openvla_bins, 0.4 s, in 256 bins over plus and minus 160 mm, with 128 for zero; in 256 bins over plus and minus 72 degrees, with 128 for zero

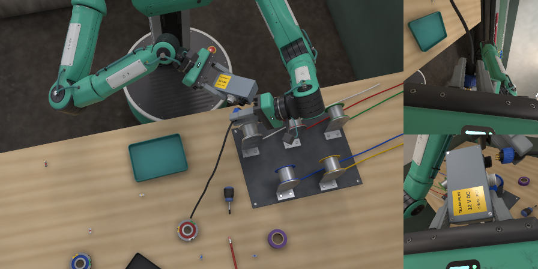R 73 -142 1319, 84 49 21, -43 86 -28, 60. L 95 -43 1255, -89 20 40, -45 -47 -76, 18. Base. Camera 1519, 2 -36 -93

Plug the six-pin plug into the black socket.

128 128 128 128 128 128 115 130 123 132 129 113 124 0 128 128 128
